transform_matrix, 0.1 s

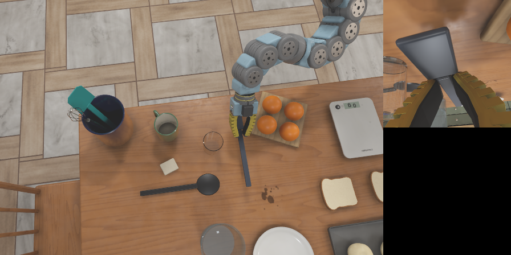R 590 -133 61, 63 20 -75, -41 91 -10, 15. Base. Camera 902 -225 1003, -29 -8 -95, -29 96 1
matrix: -0.662 -0.410 0.628 0.590 -0.371 0.907 0.201 -0.133 -0.652 -0.100 -0.752 0.061; gripper: 0.015
base: 0.000 0.000 0.000

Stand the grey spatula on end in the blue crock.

matrix: -0.603 -0.395 0.692 0.618 -0.443 0.888 0.121 -0.144 -0.663 -0.234 -0.711 0.106; gripper: 0.012
